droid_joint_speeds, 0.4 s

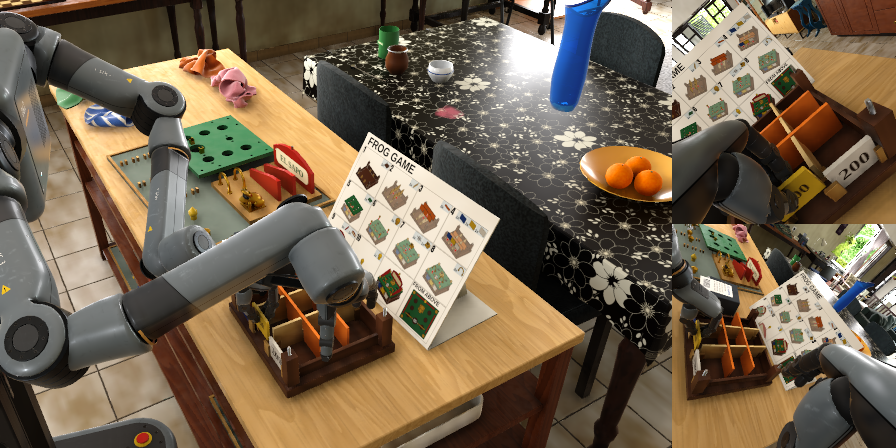R joints 14 61 6 94 91 -86 -47, 536 -427 282, -1 1 -100, 56 83 0, 96, tips 17 -13 122, 29 106 123, 6 107 125, -18 107 121. L joints 66 2 -100 83 28 -86 120, 456 -173 95, 4 2 -100, -99 -16 -5, 1, tips 16 -38 123, 24 -56 124, 6 -55 125, -14 -43 57. Torso joints 768. Base. Camera 326 -1125 983, 23 78 -58, 96 -29 -1

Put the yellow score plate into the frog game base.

[0.00, 0.00, 0.00, 0.00, 0.00, 0.00, 0.00, 0.00, 0.000, 0.000, 0.000, 0.000, 0.000, 0.000, 0.000, 0.000, 0.000, 0.000, 0.000, 0.000, -0.02, -0.01, -0.02, -0.03, -0.01, 0.02, 0.01, 1.00, 0.000, 0.000, 0.000, 0.000, 0.000, 0.000, 0.000, 0.000, 0.000, 0.000, 0.000, 0.000, 0.000, 0.000, 0.000, 0.000]
